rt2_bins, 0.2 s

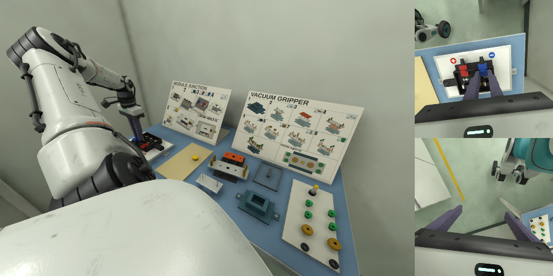R 321 -310 257, 0 0 -100, 0 100 0, 128. L 71 773 60, 0 0 -100, -48 88 0, 23. Base. Head 63 33. Camera 111 79 443, 38 75 -55, 89 -46 0

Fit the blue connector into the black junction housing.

0 128 128 128 128 128 128 0 128 128 126 128 128 128 255 128 128 128 128 128
